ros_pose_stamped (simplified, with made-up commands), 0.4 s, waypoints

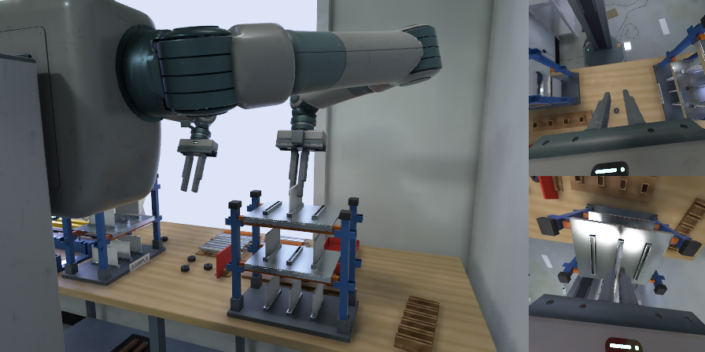R 520 -253 1142, -34 0 -94, 0 -100 0, 9. L 618 139 1108, -43 0 -90, -1 100 1, 30. Base. Camera -373 -507 1342, 92 35 -17, 36 -93 0
right_pose: {position: {x: 0.5203, y: -0.2531, z: 1.1421}, orientation: {x: 0.985, y: -0.003, z: -0.175, w: 0.001}}
right_gripper: {position: 0.0095}
left_pose: {position: {x: 0.6177, y: 0.1389, z: 1.1084}, orientation: {x: 0.004, y: -0.976, z: -0.002, w: 0.219}}
left_gripper: {position: 0.0295}
base: {forward: 0.0000, left: 0.0000, turn_left: 0.000}

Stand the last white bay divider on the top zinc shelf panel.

right_pose: {position: {x: 0.5196, y: -0.2527, z: 1.1738}, orientation: {x: 0.985, y: -0.003, z: -0.174, w: 0.001}}
right_gripper: {position: 0.0097}
left_pose: {position: {x: 0.6174, y: 0.1392, z: 1.1087}, orientation: {x: 0.004, y: -0.976, z: -0.002, w: 0.219}}
